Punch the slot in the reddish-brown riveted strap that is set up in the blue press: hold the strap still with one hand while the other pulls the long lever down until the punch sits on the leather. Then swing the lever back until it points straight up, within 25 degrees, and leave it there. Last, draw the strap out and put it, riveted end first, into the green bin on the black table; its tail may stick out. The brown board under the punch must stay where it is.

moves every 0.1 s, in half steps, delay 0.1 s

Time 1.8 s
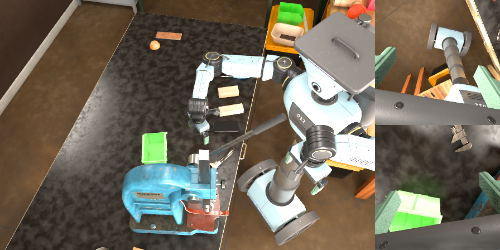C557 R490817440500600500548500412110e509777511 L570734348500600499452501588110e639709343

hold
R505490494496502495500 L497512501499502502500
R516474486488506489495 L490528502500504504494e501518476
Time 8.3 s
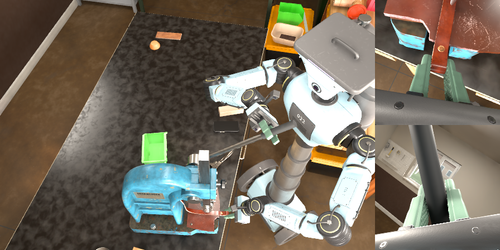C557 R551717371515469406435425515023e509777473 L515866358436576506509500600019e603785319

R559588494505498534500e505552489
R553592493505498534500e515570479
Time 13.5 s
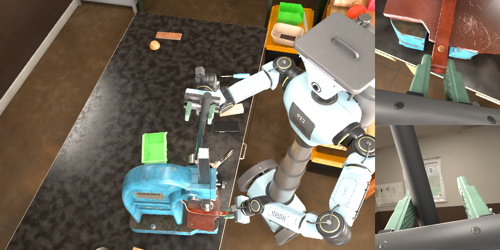C557 R493688375487462408402492517055e516776456 L514866358436577505509500600019e603785319

hold
R503516524 L517500498
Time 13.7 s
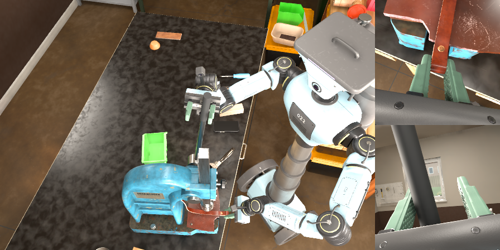C557 R493688375487462408402492517055e516776456 L515866358436576505509500600019e603785319

R506532550500500500504 L536498496
R512548569 L549498496
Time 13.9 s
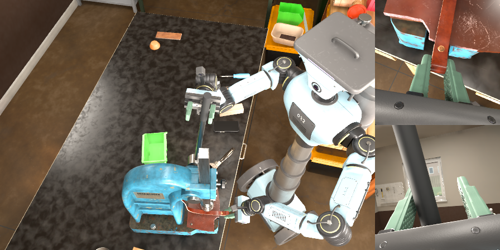C557 R493689377487462408402492517055e515778457 L516866358436577506509500600019e604785319

R518558574500500496500 L553496498
R523574559499498488500 L555498494
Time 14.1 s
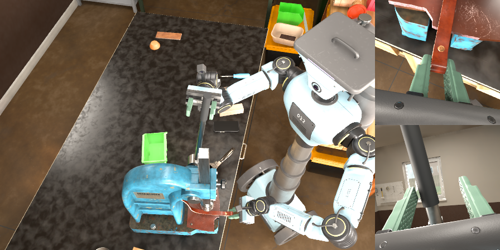C557 R494693382487462409402492517059e514784462 L520865358436576506509500600019e609785317

R531584536498496481500e518592518 L555498494
R539594511499496472500 L557498494e557516482
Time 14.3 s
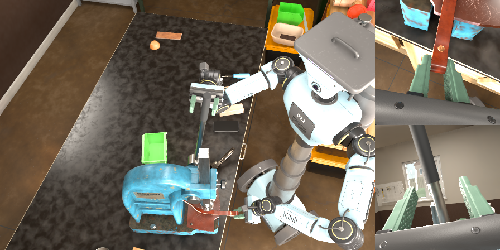C557 R497702392486462409402496517059e513793466 L527865357436576506509500600019e614785314

R543592491498494470500 L557498494
R543594482497494467500 L557498494
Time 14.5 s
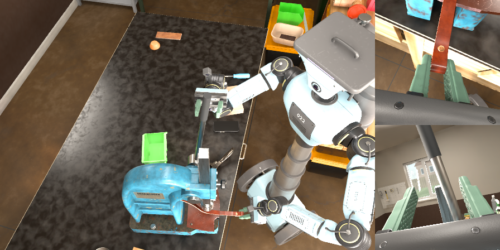C557 R501712394483463409401506516059e517804467 L533865357436577506509500600019e620787312

R538596479498494465500 L555496494
R532598481498494465500 L554492492499502497500
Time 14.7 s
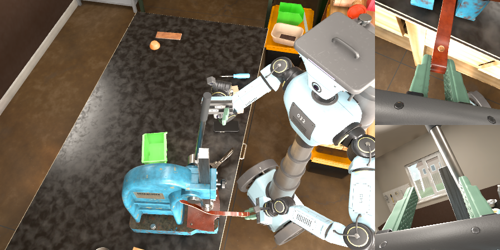C557 R505722392481464409402518513059e522813465 L540865356436576506509500600019e626788311

R528598481496496464500 L555490490498502495500e557496489
R526598480496496464500 L553484489498502495500
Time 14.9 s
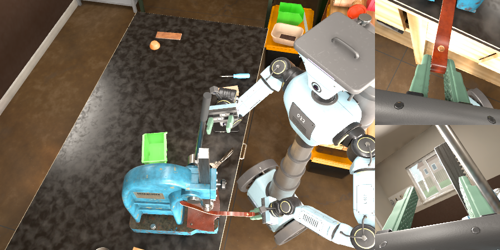C557 R509733390478466409405531511059e530823463 L545864355436577506509500600019e632787309

R523596481498494465500 L552480486498504495500
R521596481498494465500 L547474484497506492500
